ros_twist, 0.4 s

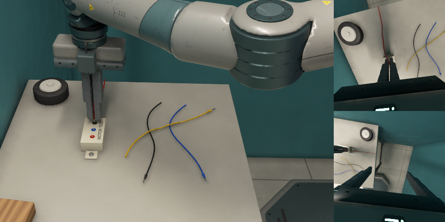R 719 -177 251, 0 0 -100, 0 -100 0, 128. L 759 123 52, 0 0 -100, -100 7 0, 4. Camera 652 846 611, -5 -79 -61, -100 2 5

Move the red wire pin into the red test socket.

right_twist: {linear: {x: 0.000, y: 0.000, z: 0.000}, angular: {x: 0.00, y: 0.00, z: 0.00}}
right_gripper: {position: 0.128}
left_twist: {linear: {x: 0.000, y: -0.001, z: 0.021}, angular: {x: 0.00, y: 0.00, z: 0.00}}
left_gripper: {position: 0.000}
